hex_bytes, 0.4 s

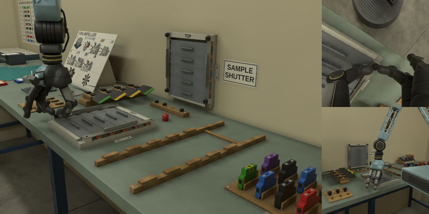R -352 334 1019, -4 100 3, -93 -5 37, 9, tips 0 -17 156, 30 95 176, 0 15 159, -30 96 176. Camera 1225, 0 29 96, 100 0 0

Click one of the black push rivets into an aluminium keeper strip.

80080A750800800800FFF80077E8608007CE8078008C38BF8007D281C
